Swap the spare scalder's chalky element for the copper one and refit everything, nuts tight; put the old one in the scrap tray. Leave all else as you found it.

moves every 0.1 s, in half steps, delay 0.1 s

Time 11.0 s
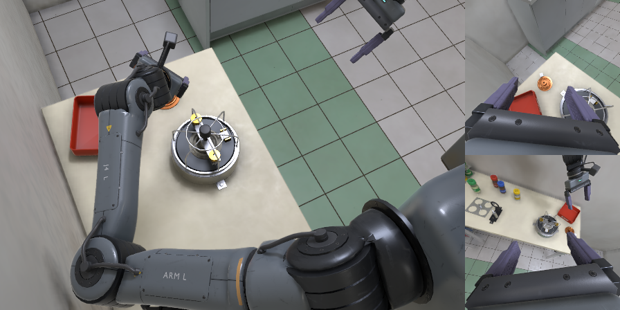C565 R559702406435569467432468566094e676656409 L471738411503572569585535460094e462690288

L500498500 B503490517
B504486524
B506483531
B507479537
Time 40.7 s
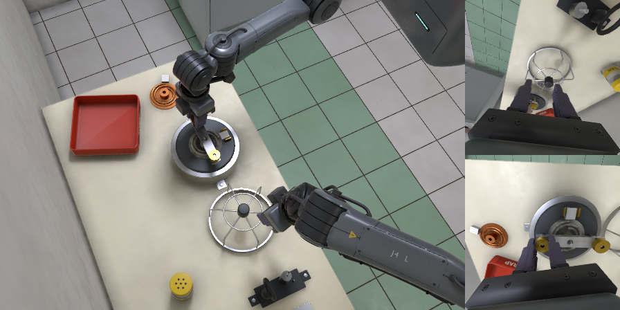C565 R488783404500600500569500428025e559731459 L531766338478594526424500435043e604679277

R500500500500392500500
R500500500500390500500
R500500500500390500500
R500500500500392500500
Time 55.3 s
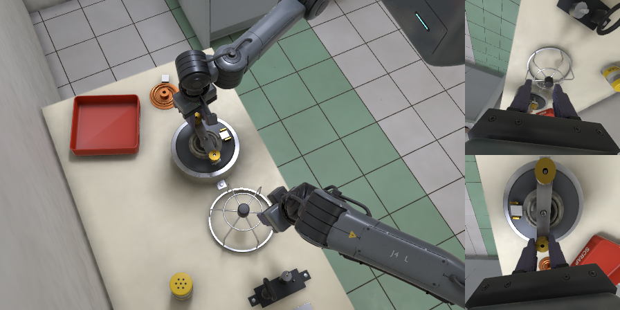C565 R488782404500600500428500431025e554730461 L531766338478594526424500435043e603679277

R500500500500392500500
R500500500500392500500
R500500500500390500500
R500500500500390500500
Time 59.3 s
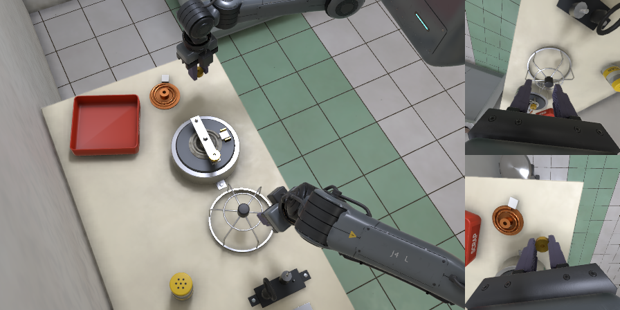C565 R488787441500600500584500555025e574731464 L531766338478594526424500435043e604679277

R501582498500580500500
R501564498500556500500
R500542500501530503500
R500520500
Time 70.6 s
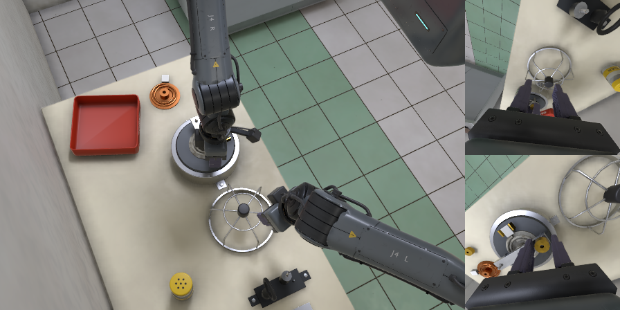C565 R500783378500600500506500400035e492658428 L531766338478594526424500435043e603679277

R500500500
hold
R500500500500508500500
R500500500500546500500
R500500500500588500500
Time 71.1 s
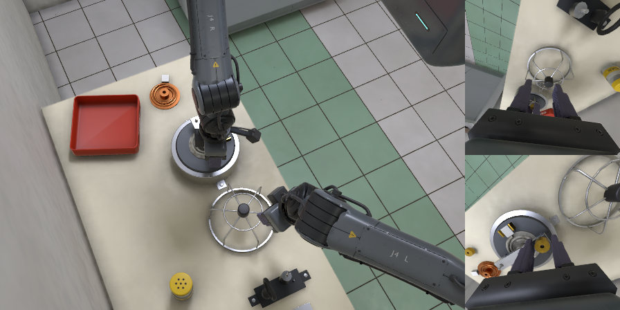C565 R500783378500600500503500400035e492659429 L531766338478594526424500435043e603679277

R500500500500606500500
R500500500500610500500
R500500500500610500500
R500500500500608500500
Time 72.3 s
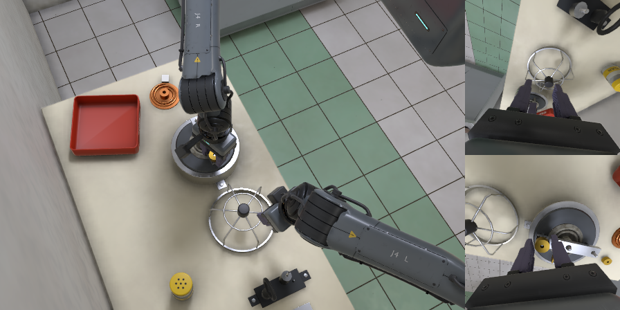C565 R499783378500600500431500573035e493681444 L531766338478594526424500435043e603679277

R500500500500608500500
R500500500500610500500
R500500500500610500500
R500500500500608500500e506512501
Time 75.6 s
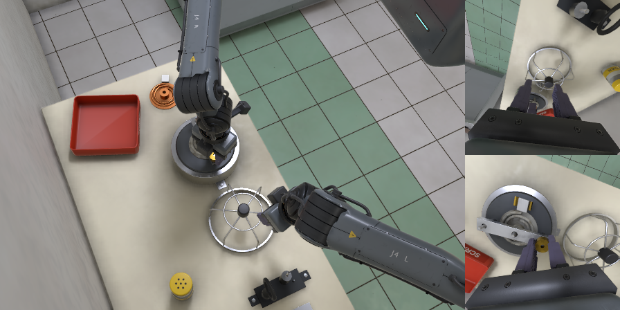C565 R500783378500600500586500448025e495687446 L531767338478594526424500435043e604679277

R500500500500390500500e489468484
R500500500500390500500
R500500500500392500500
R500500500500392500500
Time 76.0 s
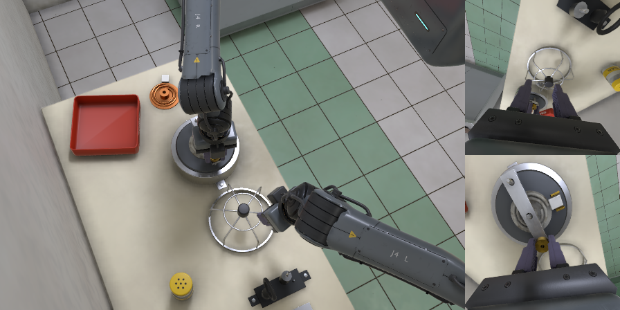C565 R500783378500600500595500530025e493680443 L531766338478594526424500435043e603679277

R500500500500392500500e493464481
R500500500500390500500
R500500500500390500500
R500500500500392500500
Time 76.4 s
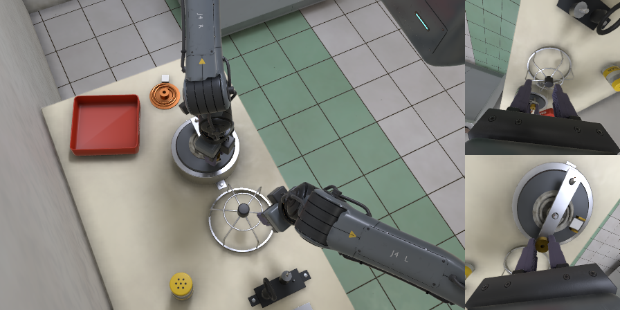C565 R500783378500600500542500591025e491673439 L531766338478594526424500435043e603679277

R500500500500392500500e499464476
R500500500500392500500
R500500500500390500500e500480488
R500500500500390500500e499498502
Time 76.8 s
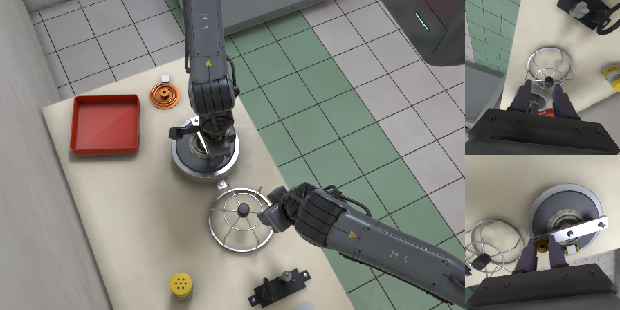C565 R500783378500600500461500592025e491666434 L531766338478594526424500435043e603679277

R500500500500392500500e500502504
R500500500500392500500e500498500
R500500500500390500500e500498500
R500500500500390500500e499500502
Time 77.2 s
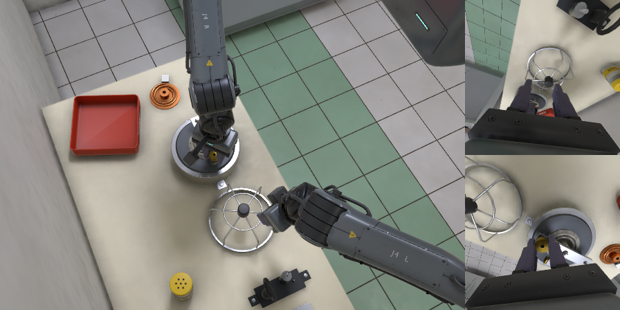C565 R500783378500600500405500533025e491665434 L531766338478594526424500435043e604679277

R500500500500390500500e500504504
R500500500500390500500e500504504
R500500500500392500500e500498500
R500500500500392500500e499496497
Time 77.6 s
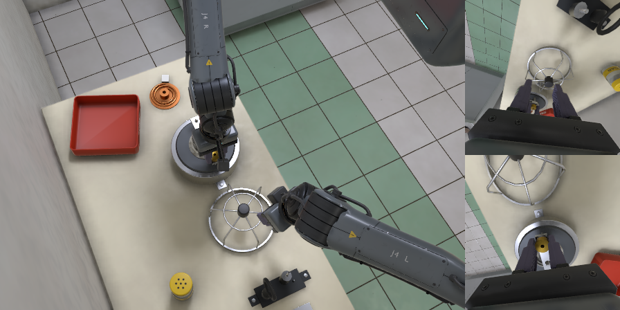C565 R500783378500600500413500451025e491666435 L531766338478594526424500435043e603679277

R500500500500390500500
R500500500500390500500
R500500500500398500510
R500500500500438500500
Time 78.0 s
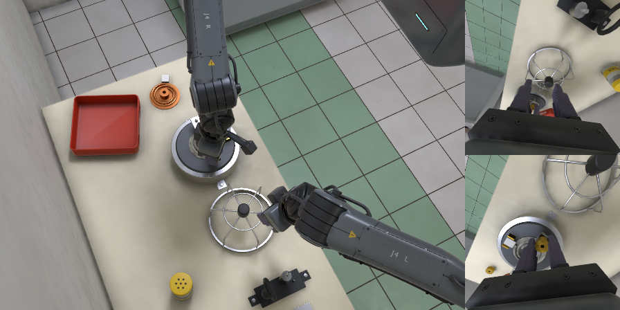C565 R500783378500600500478500402025e491662432 L531766338478594526424500435043e604679277

R500500500500480500500
hold
hold
hold
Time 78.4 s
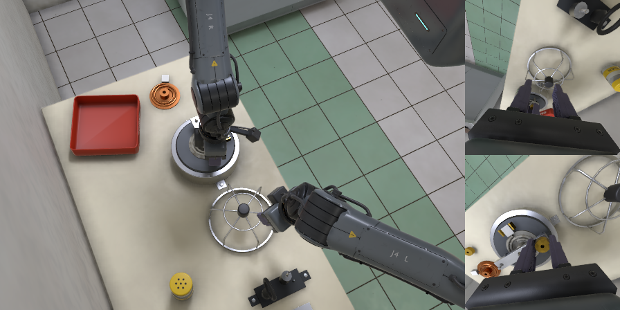C565 R499783378500600500506500400035e492659430 L531766338478594526424500435043e604679277

hold
hold
R500500500500546500500
R500500500500592500500
R500500500500608500500
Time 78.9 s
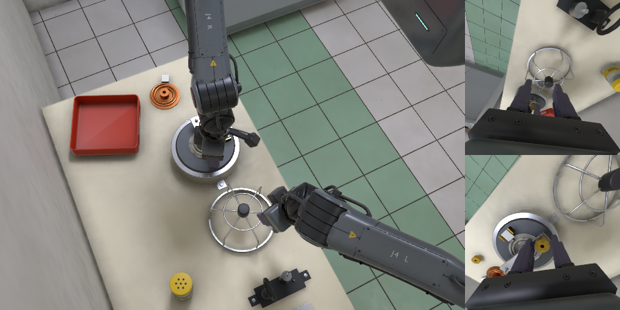C565 R500783378500600500481500402035e491661431 L531766338478594526424500435043e604679277

R500500500500608500500
R500500500500608500500
R500500500500610500500
R500500500500610500500
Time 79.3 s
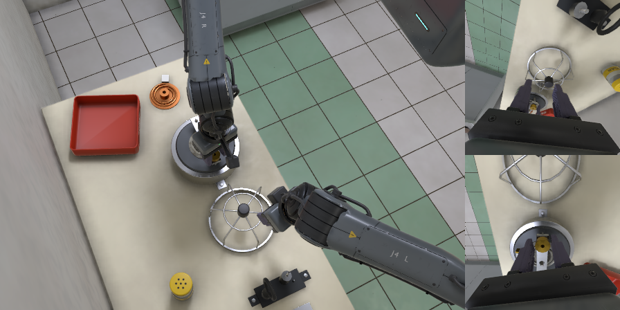C565 R500783378500600500415500448035e491668437 L531766338478594526424500435043e604679277

R500500500500608500500
R500500500500608500500
R500502500500608500500
R500502500500610500500
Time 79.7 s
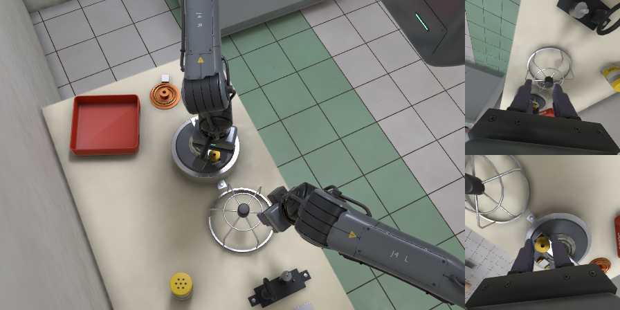C565 R500783378500600500404500529035e491676441 L531766338478594526424500435043e604679277

R500500500500610500500
R500500500500608500500
R500500500500608500500
R501500498500608500500
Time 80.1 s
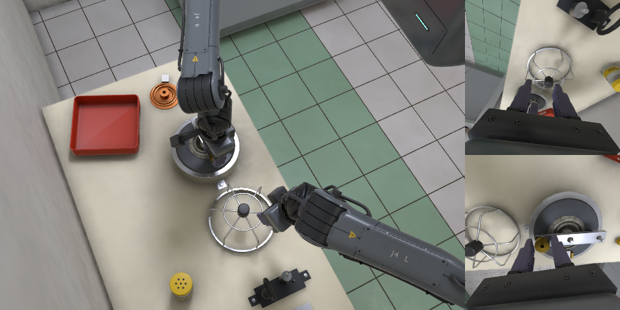C565 R500783378500600500457500590035e494683445 L531766338478594526424500435043e604679277

R501500498500610500500
R500500500500610500500e510520506
R499500502500608500500e504506500
R498500499500608500500e499498497
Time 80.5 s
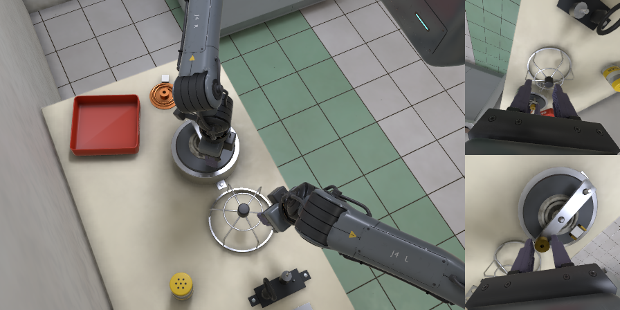C565 R500783378500600500539500592035e496689447 L531766338478594526424500435043e604679277

R500502500500608500500e501502498
R501500498500610500500e499500497
R500500500500610500500e501500498
R500500500500608500500e501500498
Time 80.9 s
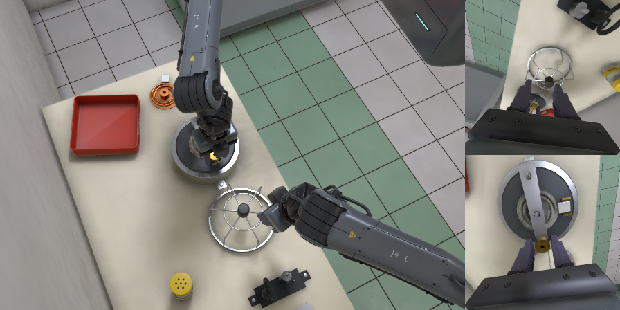C565 R499783378500600500595500533035e496689447 L531766338478594526424500435043e603679277

R502500501500608500500e498498499
R500500500500610500500e500502500
R500500500500610500500e500500500
R500500500500610500500
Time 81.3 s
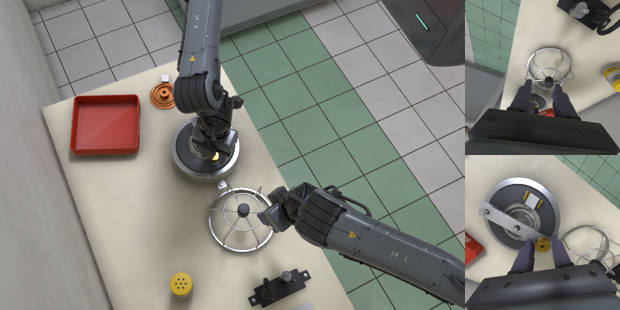C565 R499783378500600500588500452035e496689447 L531766338478594526424500435043e603679277

R501498498500608500500e509516505
R502500501500608500500
R498500499500602500500
R500502500500562500500
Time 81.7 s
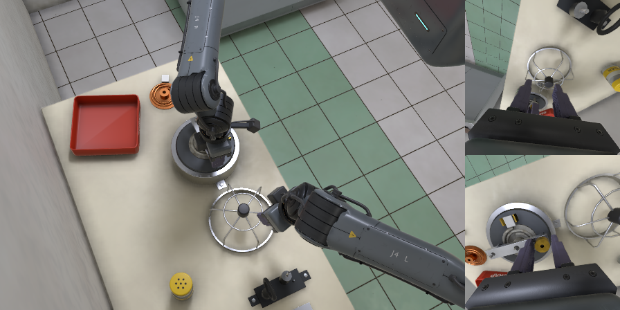C565 R500783378500600500524500403035e498693448 L531766338478594526424500435043e604679277

R500500500500520500500
hold
R500500500500500500465
hold
hold
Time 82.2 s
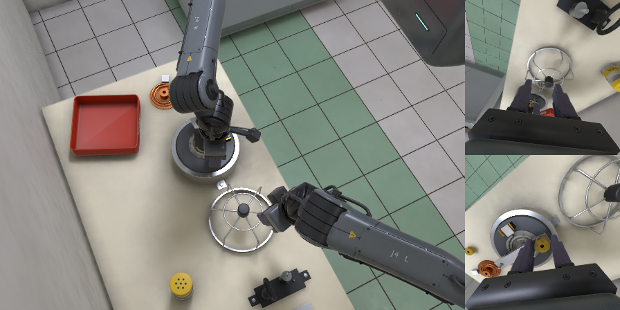C565 R499783378500600500505500400035e499695448 L531766338478594526424500435043e604679277

hold
R500500500
hold
R500500500500492500500
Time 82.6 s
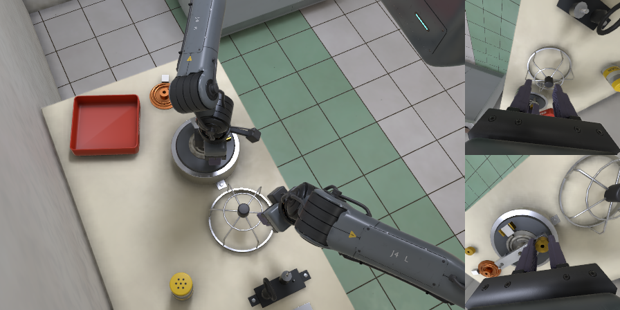C565 R500783378500600500506500400025e499695448 L531766338478594526424500435043e604679277

R500500500500454500500
R500500500500412500500e486476496
R500500500500394500500
R500500500500392500500
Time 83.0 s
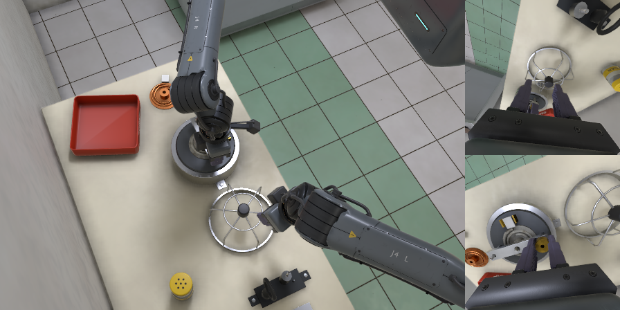C565 R500783378500600500540500408025e498692448 L531766338478594526424500435043e604679277

R500500500500392500500
R500500500500390500500e486470489
R500500500500390500500
R500500500500392500500
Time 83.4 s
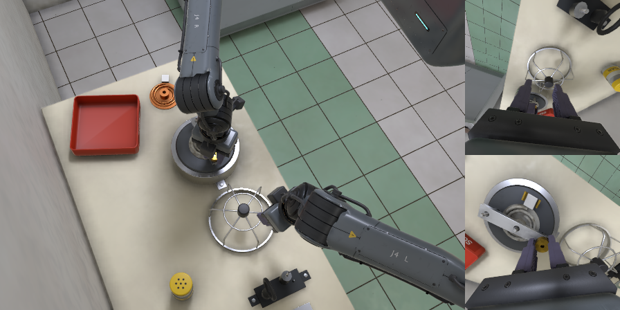C565 R500783378500600500595500468025e495686446 L531766338478594526424500435043e603679277

R500500500500392500500
R500500500500390500500e489466484
R500500500500390500500
R500500500500392500500
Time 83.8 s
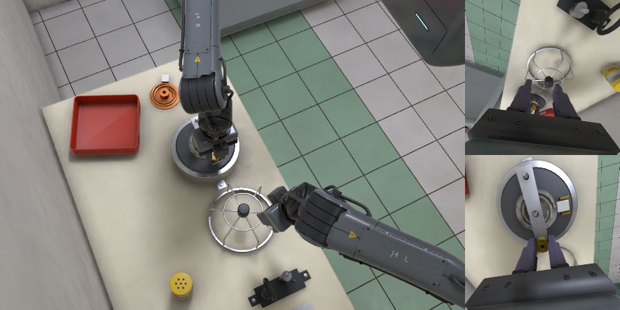C565 R500783378500600500587500549025e492680443 L531766338478594526424500435043e603679277

R500500500500392500500
R500500500500390500500e495464478
R500500500500390500500
R500500500500392500500
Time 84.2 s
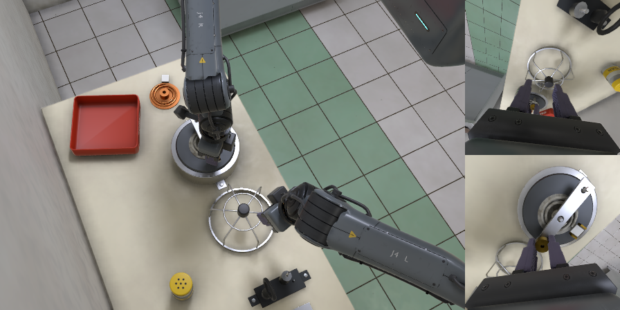C565 R500783378500600500522500598025e491672439 L531766338478594526424500435043e603679277

R500500500500392500500
R500500500500390500500
R500500500500392500500e501484487
R500500500500392500500e500500500
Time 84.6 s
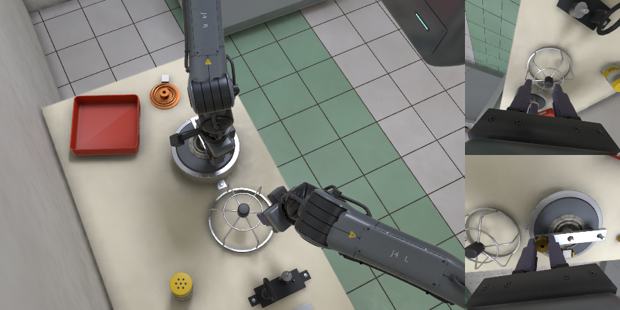C565 R500783378500600500442500582025e491665434 L531766338478594526424500435043e603679277

R500500500500390500500e500502504
R500500500500390500500e501504503
R500500500500390500500e500502504
R500500500500392500500e500498500
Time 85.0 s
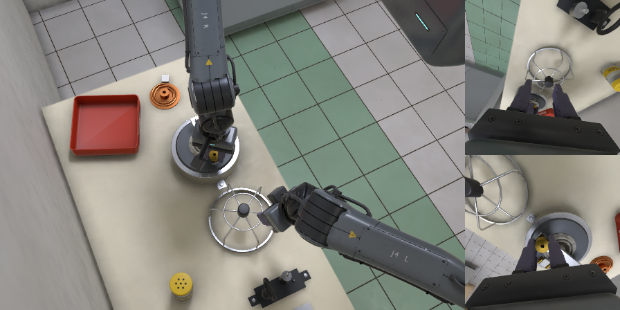C565 R500783378500600500401500512025e491665434 L531766338478594526424500435043e603679277

R500500500500392500500e500494496
R500500500500390500500e500500500
R500500500500390500500
R500500500500390500500
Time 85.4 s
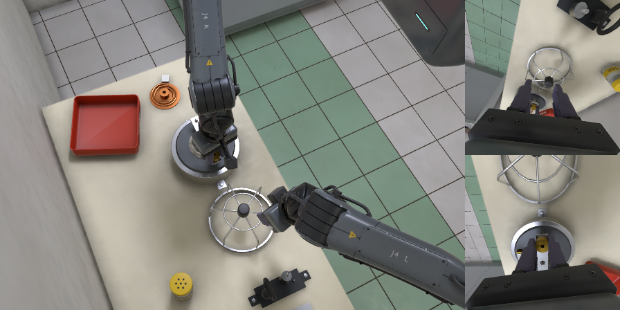C565 R500783378500600500425500434025e491665434 L531766338478594526424500435043e603679277

R500500500500390500500
R500500500500400500510
R500500500500438500500
hold
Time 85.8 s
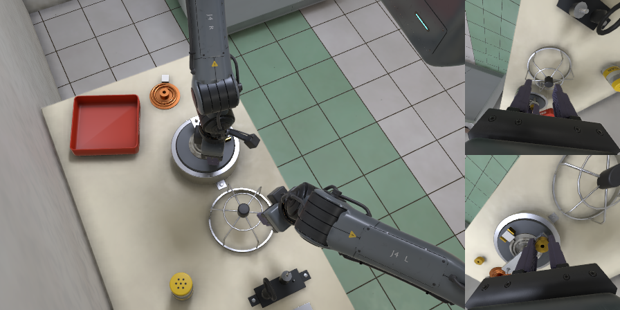C565 R499782378500600500496500400025e492658429 L531766338478594526424500435043e603679277

hold
R500500500500500500500
hold
hold
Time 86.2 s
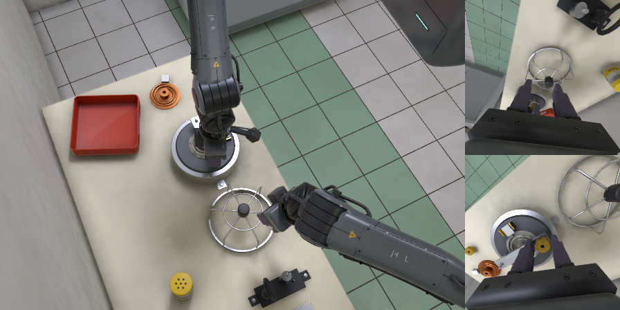C565 R499782378500600500506500400035e492658428 L531766338478594526424500435043e603679277

hold
R500500500500548500500
R500500500500594500500
R500500500500608500500
R500500500500608500500
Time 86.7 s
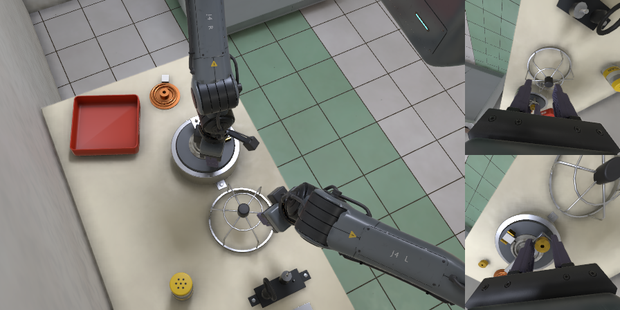C565 R500782378500600500471500404035e491661431 L531766338478594526424500435043e604679277

R500500500500608500500
R500500500500608500500
R500500500499610502500
R500502500499610502500
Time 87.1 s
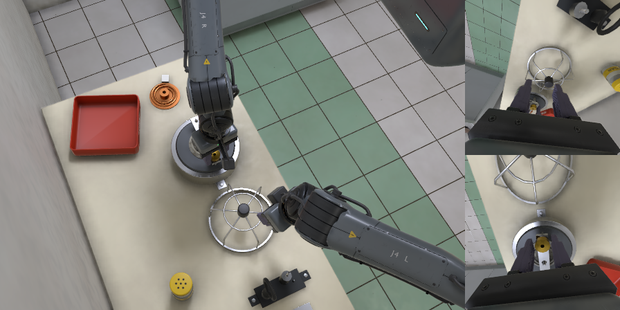C565 R500782378500600500410500457035e491669437 L531766338478594526424500435043e604679277

R500502500500608500500
R500500500500608500500
R500500500500608500500
R500500500500610500500
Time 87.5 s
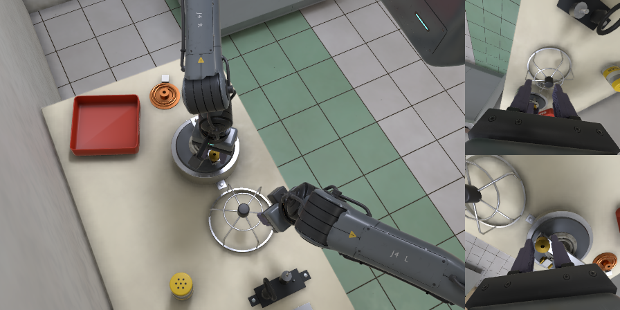C565 R500782378500600500408500539035e492677442 L531766338478594526424500435043e604679277

R500500500500610500500
R500500500500608500500
R500500500500608500500
R500500500500608500500
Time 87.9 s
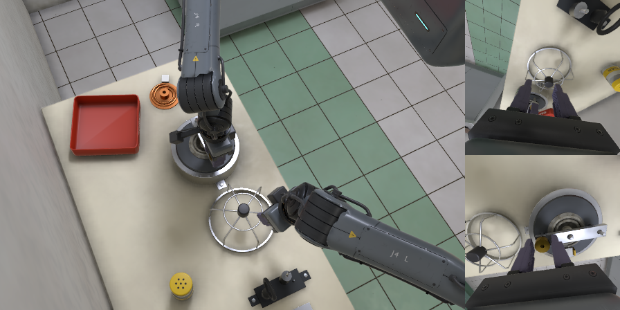C565 R500782378500600500467500594035e494684445 L531766338478594526424500435043e603679277

R500500500500608500500
R500500500500610500500e506512501
R500502500500610500500e503504499
R499500497500608500500e499498497
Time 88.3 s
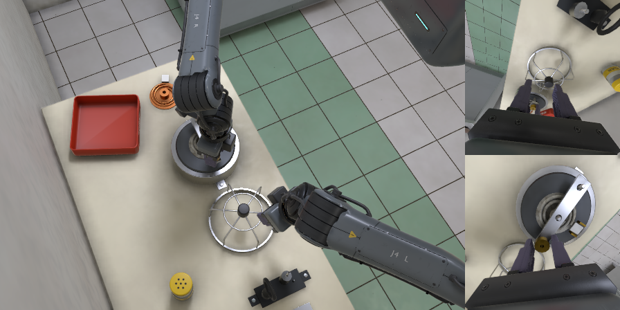C565 R500782379500600500548500588035e496689447 L531766338478594526424500435043e603679277

R501500498500608500500e501500498
R500500500500610500500e501500498
R500500500500610500500e498498499
R500500500500608500500e500502500
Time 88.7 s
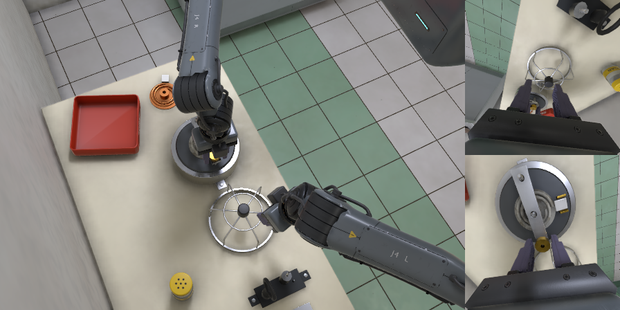C565 R500783378500600500597500523035e496689447 L531766338478594526424500435043e603679277

R500500500500608500500e500500500
R500500500500610500500e500500500
R500500500500610500500e500500500
R500500500500610500500
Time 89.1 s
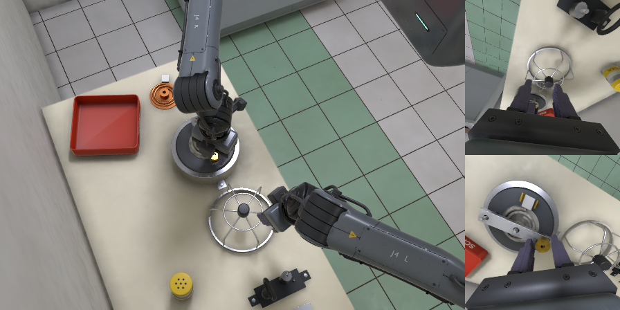C565 R499782378500600500582500443035e496689447 L531766338478594526424500435043e604679277

R500500500500610500500
R502500501498600499500e512520507
R500500500500562500500
R498500499500522500500
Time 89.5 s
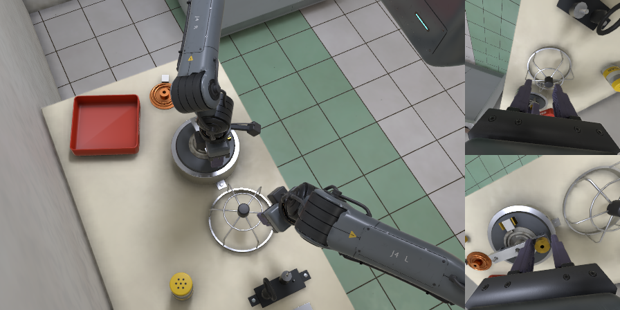C565 R500783378500600500515500401035e498693448 L531766338478594526424500435043e604679277

hold
R502500501500498500465
hold
R500500500500500500500
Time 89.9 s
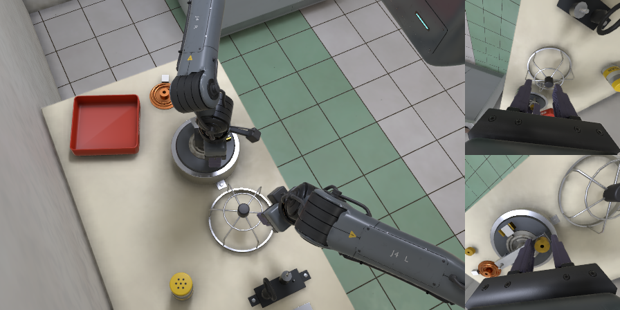C565 R500782378500600500505500400035e498693448 L531766338478594526424500435043e603679277

hold
hold
hold
R500500500500492500500
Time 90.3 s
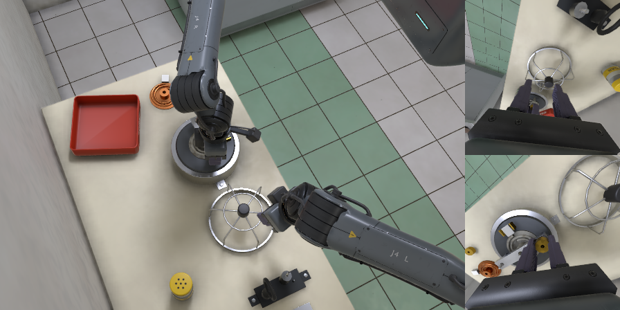C565 R500782378500600500505500400025e498693448 L531766338478594526424500435043e603679277

R500500500500454500500
R500500500500412500500
R500500500500394500500
R500500500500392500500e485472491
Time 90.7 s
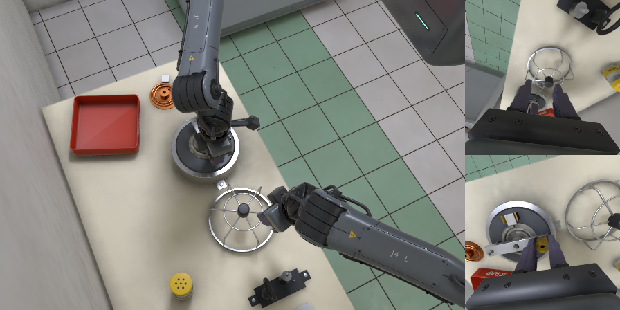C565 R500782378500600500549500413025e497691448 L531766338478594526424500435043e603679277

R500500500500390500500
R500500500500390500500
R500500500500392500500e488468485
R500500500500392500500
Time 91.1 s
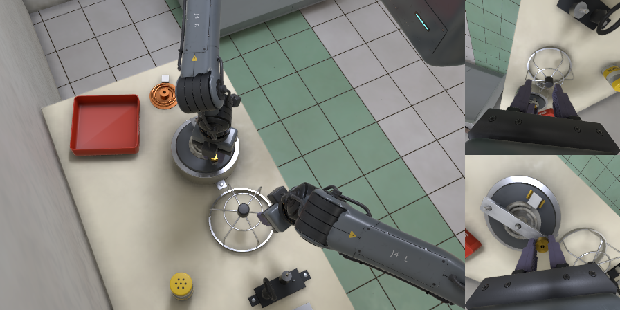C565 R500782378500600500598500478025e494685446 L531766338478594526424500435043e604679277

R500500500500392500500
R500500500500390500500
R500500500500390500500
R500500500500392500500e492464479
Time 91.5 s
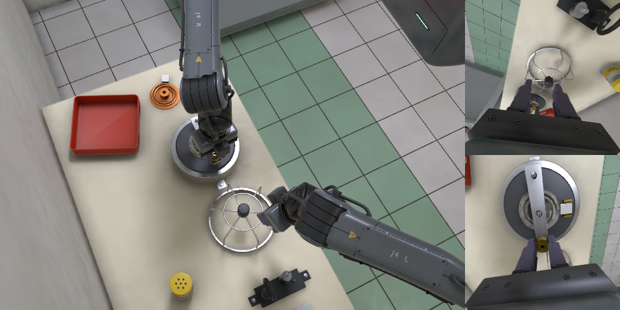C565 R500782378500600500582500558025e492678443 L531766338478594526424500435043e604679277

R500498500500392500500
R500498500500390500500
R500496500500390500500
R500496500500392500500e499460476
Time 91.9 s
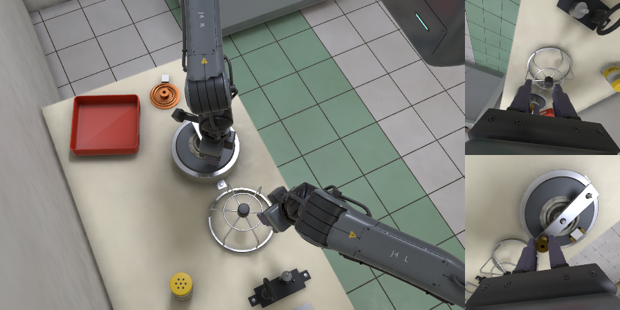C565 R499782378500600500512500599025e491671438 L531766338478594526424500435043e604679277

R500494500500392500500
R500494500500398500500e499480490
R500494500500436500500
hold
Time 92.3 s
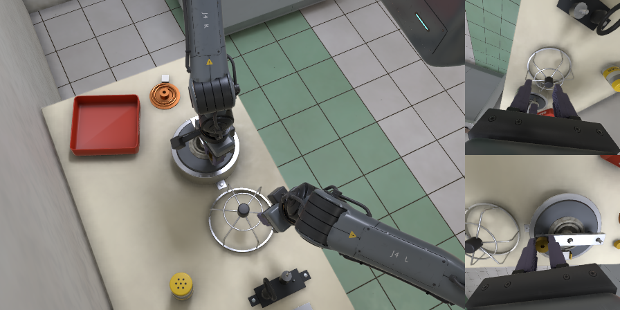C565 R500782378500600500440500580025e491665434 L531767338478594526424500435043e604679277

hold
hold
R500494500500454500500e499498502
R500494500500408500500e499498502
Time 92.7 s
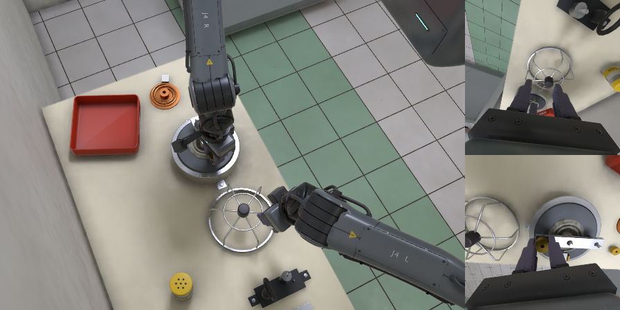C565 R500782378500600500433500574025e491664434 L531766338478594526424500435043e604679277

R500494500500394500500e499496502
R500494500500392500500e498492503
R500494500500390500500e498494503
R500494500500390500500e499500502
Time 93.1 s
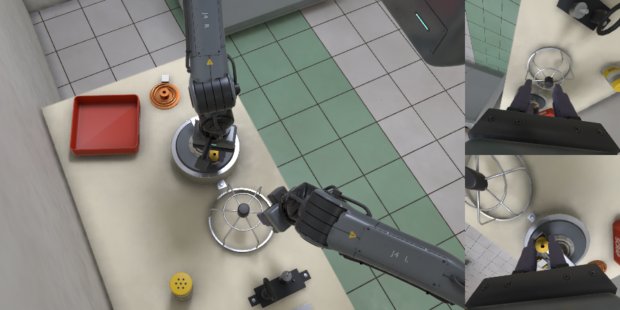C565 R500782378500600500400500502025e491664434 L531766338478594526424500435043e604679277

R500494500500390500500e499502506
R500500500500390500500e499502506
R499500502500392500500e499500502
R499500502500392500500
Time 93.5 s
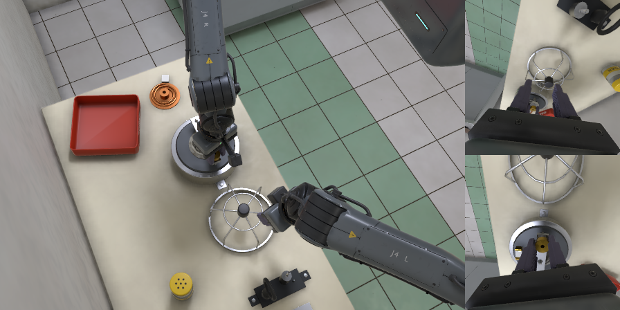C565 R500781378500600500432500427025e490664435 L531767338478594526424500435043e603679277

R500500500500390500500
R501500498500398500500
R500498500500438500500
hold
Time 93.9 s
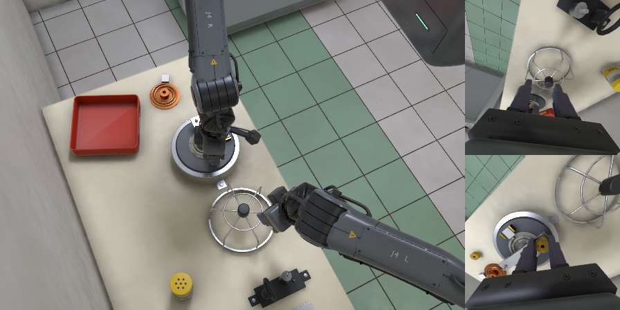C565 R500781378500600500502500400025e491659431 L531766338478594526424500435043e604679277

R500500500500498500500
R500500500500500500500
hold
R500494500
R499486502500506500500 L497500505500500500496
